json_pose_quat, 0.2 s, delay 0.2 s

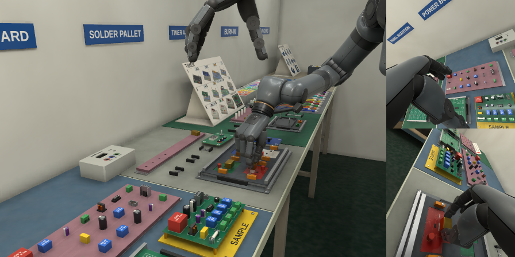R 436 -126 44, 2 3 -100, 70 71 3, 8, tips 16 29 123, 25 62 125, 6 45 64, -14 42 57. L 533 142 363, 0 0 -100, -100 0 0, 96, tips 17 13 122, 29 -106 123, 6 -107 125, -18 -107 121. Base. Camera 577 711 401, 3 -95 -30, -100 -3 -1
{"right": {"position": [0.436, -0.126, 0.044], "rotation": [0.001, 0.378, 0.926, 0.018], "gripper": 0.008, "thumb": [0.016, 0.029, 0.123], "index": [0.025, 0.062, 0.125], "middle": [0.006, 0.045, 0.064], "ring": [-0.014, 0.042, 0.057]}, "left": {"position": [0.533, 0.142, 0.363], "rotation": [0.000, 0.707, -0.707, 0.000], "gripper": 0.096, "thumb": [0.017, 0.013, 0.122], "index": [0.029, -0.106, 0.123], "middle": [0.006, -0.107, 0.125], "ring": [-0.018, -0.107, 0.121]}, "base": [0.000, 0.000, 0.000]}

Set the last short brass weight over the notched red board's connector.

{"right": {"position": [0.436, -0.125, 0.039], "gripper": 0.000, "thumb": [0.020, 0.046, 0.118], "index": [0.024, 0.045, 0.118], "ring": [-0.013, 0.042, 0.056]}}
